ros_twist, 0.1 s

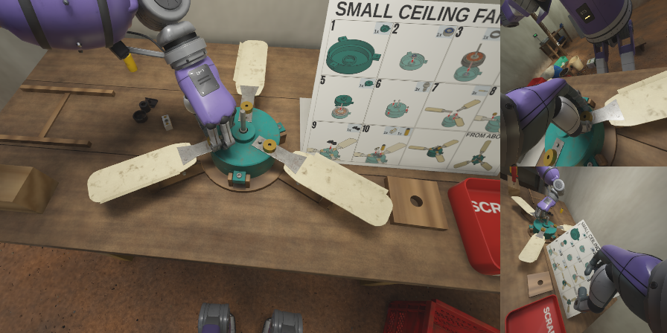R 365 -416 323, 0 -1 -100, 74 67 0, 16, tips 17 25 106, 17 69 108, 6 44 74, -10 40 66. L 419 103 95, 0 0 -100, 72 69 0, 18, tips 15 -31 124, 24 -64 125, 6 -64 124, -10 -43 56. Base. Head 6 61. Camera 159 6 470, 48 5 -88, 10 -100 0

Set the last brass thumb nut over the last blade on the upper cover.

right_twist: {linear: {x: 0.000, y: 0.000, z: 0.000}, angular: {x: 0.00, y: 0.00, z: 0.00}}
right_gripper: {position: 0.016}
right_thumb: {thumb_x: 0.000, thumb_y: 0.000, thumb_z: 0.000}
right_index: {index_x: 0.000, index_y: 0.000, index_z: 0.000}
right_middle: {middle_x: 0.000, middle_y: 0.000, middle_z: 0.000}
right_ring: {ring_x: 0.000, ring_y: 0.000, ring_z: 0.000}
left_twist: {linear: {x: 0.000, y: 0.005, z: -0.001}, angular: {x: -0.03, y: 0.02, z: -1.96}}
left_gripper: {position: 0.003}
left_thumb: {thumb_x: 0.000, thumb_y: 0.000, thumb_z: 0.000}
left_index: {index_x: 0.000, index_y: 0.000, index_z: 0.000}
left_middle: {middle_x: 0.000, middle_y: 0.000, middle_z: 0.000}
left_ring: {ring_x: 0.000, ring_y: 0.000, ring_z: 0.000}
cmd_vel: {linear: {x: 0.000, y: 0.000}, angular: {z: 0.00}}
head: {pan: 0.00, tilt: 0.00}
